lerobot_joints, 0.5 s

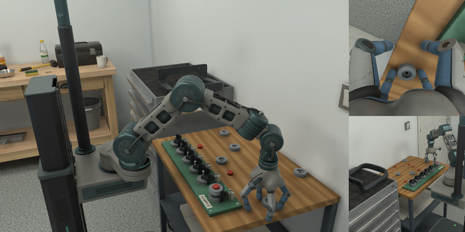R joints 74 -45 39 86 0 55 -102, 495 -378 18, 0 0 -100, 29 96 0, 86, tips 0 -53 158, 53 0 157, 0 53 158, -53 0 158. Torso joints 504. Base. Camera -38 -1086 714, 28 88 -39, 95 -31 -3
{"j1.pos": 74.3, "j2.pos": -45.0, "j3.pos": 39.0, "j4.pos": 86.5, "j5.pos": -0.3, "j6.pos": 54.5, "j7.pos": -102.1, "grip.pos": 54, "thumb_x.pos": 0.0, "thumb_y.pos": -52.8, "thumb_z.pos": 157.5, "index_x.pos": 52.8, "index_y.pos": 0.0, "index_z.pos": 157.4, "middle_x.pos": 0.0, "middle_y.pos": 52.7, "middle_z.pos": 157.6, "ring_x.pos": -53.0, "ring_y.pos": 0.0, "ring_z.pos": 157.8, "t1.pos": 503.6, "forward.pos": 0.0, "left.pos": 0.0, "turn_left.pos": 0.0}

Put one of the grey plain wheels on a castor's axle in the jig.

{"j1.pos": 74.4, "j2.pos": -45.0, "j3.pos": 38.9, "j4.pos": 86.5, "j5.pos": -0.3, "j6.pos": 54.5, "j7.pos": -102.2, "grip.pos": 47, "thumb_x.pos": 0.0, "thumb_y.pos": -52.6, "thumb_z.pos": 157.3, "index_x.pos": 51.8, "index_y.pos": 0.0, "index_z.pos": 157.4, "middle_x.pos": 0.0, "middle_y.pos": 41.6, "middle_z.pos": 157.2, "ring_x.pos": -41.4, "ring_y.pos": 0.0, "ring_z.pos": 157.4, "t1.pos": 503.6, "forward.pos": 0.1, "left.pos": 0.0, "turn_left.pos": 0.0}
